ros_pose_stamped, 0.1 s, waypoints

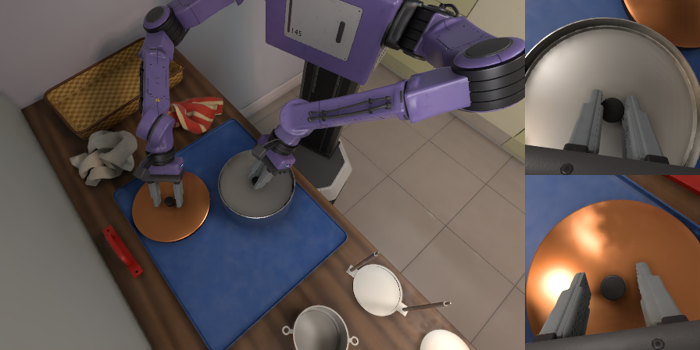R 671 -123 43, 47 28 -84, 52 -85 0, 50. L 505 53 84, 50 -22 -84, -41 -91 0, 23. Base. Camera 788 258 774, -39 -26 -88, -55 84 0
right_pose: {position: {x: 0.6710, y: -0.1225, z: 0.0431}, orientation: {x: -0.923, y: -0.260, z: -0.274, w: 0.076}}
right_gripper: {position: 0.0496}
left_pose: {position: {x: 0.5047, y: 0.0530, z: 0.0835}, orientation: {x: 0.937, y: -0.201, z: 0.278, w: 0.058}}
left_gripper: {position: 0.0235}
base: {forward: 0.0000, left: 0.0000, turn_left: 0.000}

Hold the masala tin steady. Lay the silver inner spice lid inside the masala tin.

right_pose: {position: {x: 0.6710, y: -0.1226, z: 0.0390}, orientation: {x: -0.923, y: -0.259, z: -0.274, w: 0.080}}
left_pose: {position: {x: 0.5044, y: 0.0529, z: 0.0763}, orientation: {x: 0.939, y: -0.200, z: 0.274, w: 0.058}}
left_gripper: {position: 0.0128}
base: {forward: 0.0004, left: 0.0000, turn_left: 0.000}
